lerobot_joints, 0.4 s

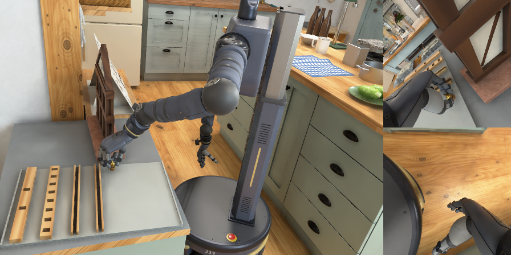R joints 21 25 -127 39 -123 11 -94, 121 -309 288, -65 17 -74, 69 -29 -67, 96, tips 15 -12 123, 21 106 124, 4 106 125, -13 107 122, -28 104 102. L joints 92 96 -128 123 24 -50 88, 384 462 735, 0 0 -100, -88 -48 0, 10, tips 15 -33 125, 24 -57 126, 6 -60 126, -10 -41 66, -21 -39 59. Torso joints 603. Base. Camera -10 1325 1413, 14 -87 -48, -97 -22 12
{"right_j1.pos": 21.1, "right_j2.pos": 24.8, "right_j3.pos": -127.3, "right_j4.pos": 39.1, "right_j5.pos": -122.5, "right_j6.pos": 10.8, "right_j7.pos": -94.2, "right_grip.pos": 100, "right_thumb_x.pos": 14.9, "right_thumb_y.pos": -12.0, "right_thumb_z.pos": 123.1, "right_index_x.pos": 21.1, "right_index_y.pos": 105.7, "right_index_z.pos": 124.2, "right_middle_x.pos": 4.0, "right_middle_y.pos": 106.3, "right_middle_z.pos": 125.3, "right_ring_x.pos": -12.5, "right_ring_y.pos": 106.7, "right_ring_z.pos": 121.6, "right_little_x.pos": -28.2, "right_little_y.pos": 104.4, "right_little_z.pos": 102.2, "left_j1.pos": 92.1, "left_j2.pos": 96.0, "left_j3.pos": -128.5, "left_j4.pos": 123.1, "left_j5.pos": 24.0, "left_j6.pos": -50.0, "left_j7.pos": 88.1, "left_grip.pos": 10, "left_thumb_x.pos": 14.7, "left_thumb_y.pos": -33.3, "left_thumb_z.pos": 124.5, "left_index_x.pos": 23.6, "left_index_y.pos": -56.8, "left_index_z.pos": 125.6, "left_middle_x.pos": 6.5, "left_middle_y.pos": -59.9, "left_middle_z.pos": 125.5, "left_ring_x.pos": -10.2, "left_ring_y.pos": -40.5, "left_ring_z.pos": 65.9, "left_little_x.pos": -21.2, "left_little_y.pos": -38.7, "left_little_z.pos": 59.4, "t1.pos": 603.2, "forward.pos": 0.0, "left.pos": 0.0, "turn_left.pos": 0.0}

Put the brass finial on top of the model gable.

{"right_j1.pos": 21.0, "right_j2.pos": 24.8, "right_j3.pos": -127.4, "right_j4.pos": 39.0, "right_j5.pos": -122.3, "right_j6.pos": 10.7, "right_j7.pos": -94.3, "right_grip.pos": 100, "right_thumb_x.pos": 14.9, "right_thumb_y.pos": -12.0, "right_thumb_z.pos": 123.1, "right_index_x.pos": 21.1, "right_index_y.pos": 105.6, "right_index_z.pos": 124.3, "right_middle_x.pos": 3.9, "right_middle_y.pos": 106.3, "right_middle_z.pos": 125.3, "right_ring_x.pos": -12.6, "right_ring_y.pos": 106.7, "right_ring_z.pos": 121.6, "right_little_x.pos": -28.2, "right_little_y.pos": 104.3, "right_little_z.pos": 102.2, "left_j1.pos": 90.0, "left_j2.pos": 100.9, "left_j3.pos": -116.3, "left_j4.pos": 127.9, "left_j5.pos": 34.2, "left_j6.pos": -55.1, "left_j7.pos": 77.8, "left_grip.pos": 0, "left_thumb_x.pos": 15.6, "left_thumb_y.pos": -42.1, "left_thumb_z.pos": 122.3, "left_index_x.pos": 23.0, "left_index_y.pos": -53.8, "left_index_z.pos": 124.3, "left_middle_x.pos": 6.0, "left_middle_y.pos": -55.6, "left_middle_z.pos": 124.2, "left_ring_x.pos": -10.2, "left_ring_y.pos": -40.6, "left_ring_z.pos": 60.8, "left_little_x.pos": -20.3, "left_little_y.pos": -39.0, "left_little_z.pos": 55.7, "t1.pos": 603.4, "forward.pos": 0.0, "left.pos": 0.0, "turn_left.pos": 0.0}
